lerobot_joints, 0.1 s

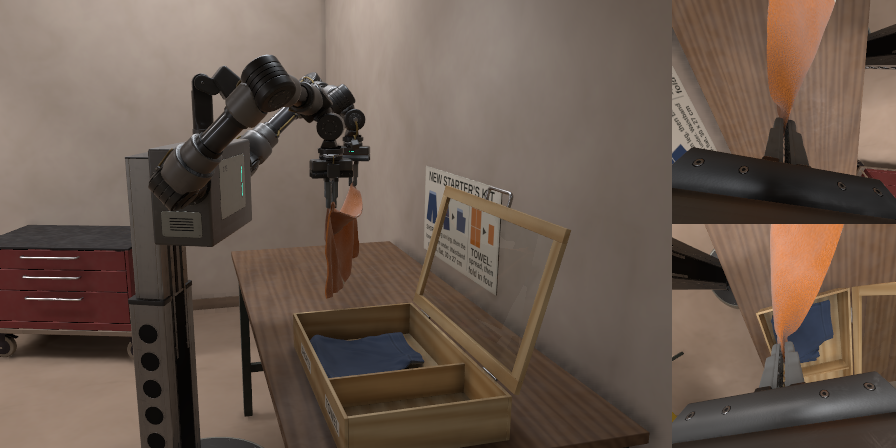R joints 134 14 -109 110 -69 38 -106, 448 -99 413, 0 0 -100, 93 37 0, 5. L joints 143 39 -124 117 -75 36 70, 448 301 413, 0 0 -100, -100 0 0, 4. Torso joints 793. Base. Camera 747 -1707 717, -17 96 -22, 98 17 -1
{"right_j1.pos": 134.0, "right_j2.pos": 14.4, "right_j3.pos": -108.6, "right_j4.pos": 109.8, "right_j5.pos": -68.6, "right_j6.pos": 37.7, "right_j7.pos": -106.3, "right_grip.pos": 4, "left_j1.pos": 142.5, "left_j2.pos": 38.7, "left_j3.pos": -123.9, "left_j4.pos": 116.5, "left_j5.pos": -74.8, "left_j6.pos": 36.0, "left_j7.pos": 70.4, "left_grip.pos": 4, "t1.pos": 793.4, "forward.pos": 0.0, "left.pos": 0.0, "turn_left.pos": 0.0}

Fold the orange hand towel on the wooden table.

{"right_j1.pos": 134.1, "right_j2.pos": 14.4, "right_j3.pos": -108.6, "right_j4.pos": 109.9, "right_j5.pos": -68.6, "right_j6.pos": 37.8, "right_j7.pos": -106.4, "right_grip.pos": 3, "left_j1.pos": 142.5, "left_j2.pos": 38.8, "left_j3.pos": -123.9, "left_j4.pos": 116.6, "left_j5.pos": -74.8, "left_j6.pos": 36.0, "left_j7.pos": 70.6, "left_grip.pos": 2, "t1.pos": 793.4, "forward.pos": 0.0, "left.pos": 0.0, "turn_left.pos": 0.0}
